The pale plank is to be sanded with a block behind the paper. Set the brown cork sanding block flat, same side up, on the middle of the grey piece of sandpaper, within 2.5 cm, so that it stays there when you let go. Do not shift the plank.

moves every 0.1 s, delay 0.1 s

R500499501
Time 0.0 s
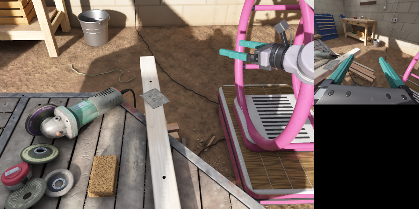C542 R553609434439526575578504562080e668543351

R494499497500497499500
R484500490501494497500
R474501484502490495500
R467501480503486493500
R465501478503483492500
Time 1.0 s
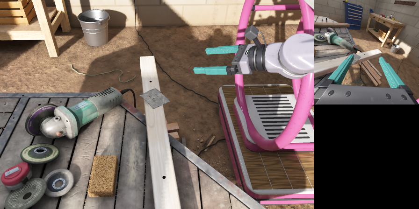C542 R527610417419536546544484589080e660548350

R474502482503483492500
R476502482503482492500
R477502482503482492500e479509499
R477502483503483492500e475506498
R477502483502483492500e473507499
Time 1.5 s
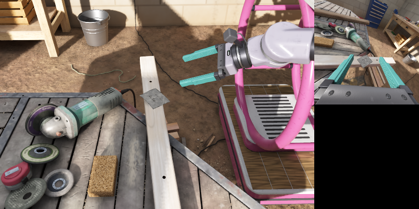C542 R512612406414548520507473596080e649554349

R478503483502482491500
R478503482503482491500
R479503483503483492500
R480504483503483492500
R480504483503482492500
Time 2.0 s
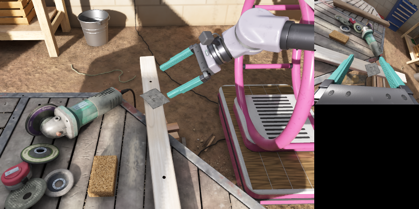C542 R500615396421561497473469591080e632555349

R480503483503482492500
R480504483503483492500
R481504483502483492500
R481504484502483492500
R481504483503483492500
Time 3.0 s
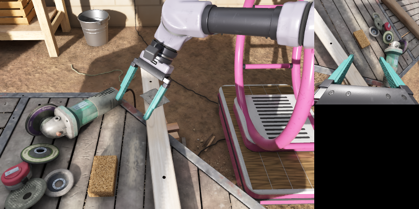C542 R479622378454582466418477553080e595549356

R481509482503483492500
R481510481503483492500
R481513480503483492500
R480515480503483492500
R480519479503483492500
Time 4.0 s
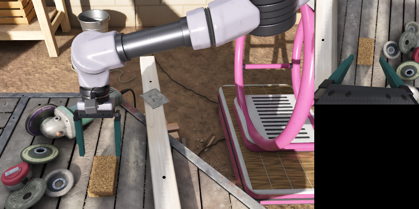C542 R461645356501593463400500498080e553557392

R501508495
hold
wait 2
R501498501
hold
hold
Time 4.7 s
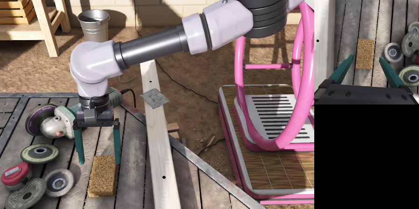C542 R461647354501593462400500498080e553559393

R501497501
R501496502
hold
R501498501
hold
R501499500
R503505498
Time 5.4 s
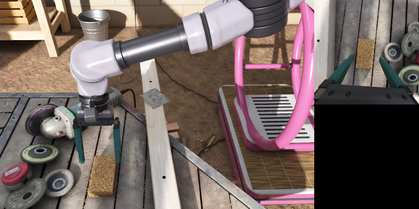C542 R461647355501593462400500498080e553559393

R505512495
R505517494
R503517493
R501514495
R501509496
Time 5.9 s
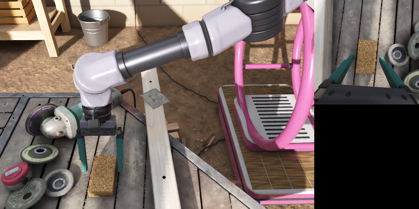C542 R462655351501593463400500498080e551564397

R500503498
hold
hold
R502498501500500500460
R502498501500500500460
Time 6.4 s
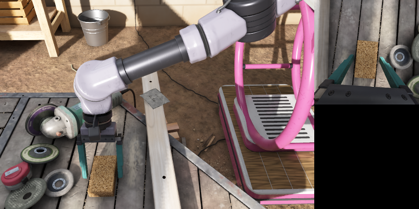C542 R462657350501593463400500498080e550565399

R501498501500500500460
R501498501500499500460
R501497501500500500490
R501490502500500500490
R502481503500500500490
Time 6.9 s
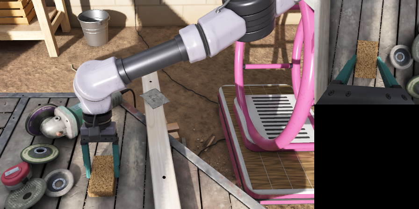C542 R462657350501593463400500498061e551564398

R505471507
R508464513e519481467
R512462523500502500500
R516464533500503500500
R520470539500504499500
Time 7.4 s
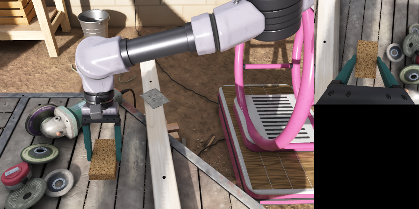C542 R466641358500593462400499500061e561553381

R522476543501504499500
R523483546501505499500
R523487548500505500500e510491490
R523492549500505500500e506495494
R523496549500505499500e503497497
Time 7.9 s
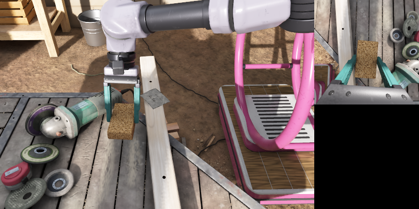C542 R476631379497593462400500507061e567547373

R523499548500505499500
R522502548501505500500
R523505548501504500500
R523509547500503499500
R519511540500503499500e492510509
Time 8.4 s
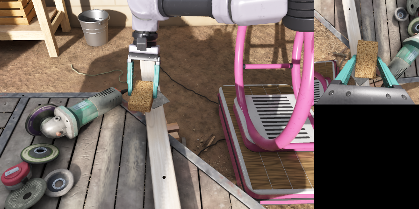C542 R488632404493593463401499516061e568546373

R515513532
R511512521
R506508512
R503504505
hold
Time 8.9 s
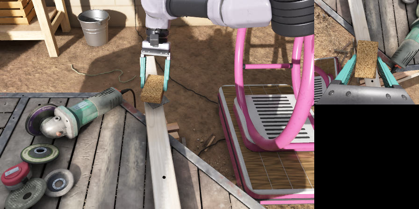C542 R495638419493593463402500519061e565550376

hold
hold
R500504500500501501500
R500511500
R500513500
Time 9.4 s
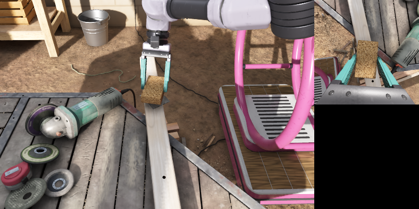C542 R495640419492593464402500520061e565551377

R501511500499501500500
R501507500
R501504501
R500501501
hold
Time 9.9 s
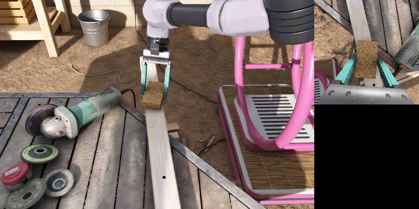C542 R494645419492593463402500521061e565555377

hold
hold
R501500500500500500519
hold
R501500501
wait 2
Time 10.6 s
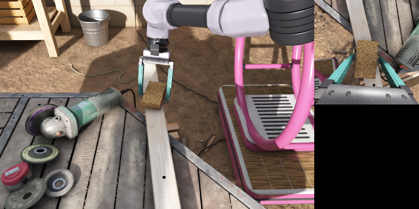C542 R494646419492593463402500521080e565555378

hold
R501493502
R502485506
R503475511e496488500
R504465514
R505460516
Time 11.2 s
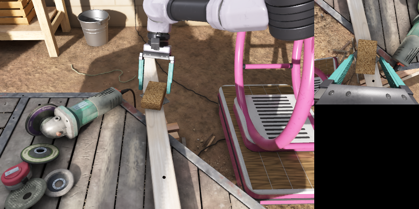C542 R495638422492593463402500521080e564549377

R504460516
R504467513
R503476509
R502487506
R501494503
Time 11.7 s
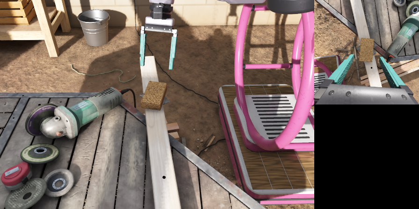C542 R497622428492593463402500521080e561539378

hold
hold
hold
hold
hold
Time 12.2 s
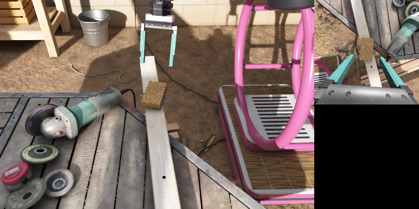C542 R497621429492593463402500521080e561539378

hold
hold
hold
hold
hold
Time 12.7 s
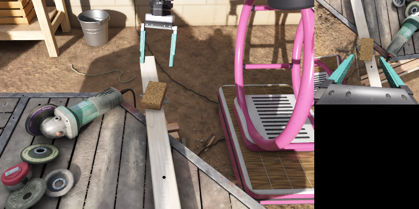C542 R497621429492593463402500521080e561539378

done
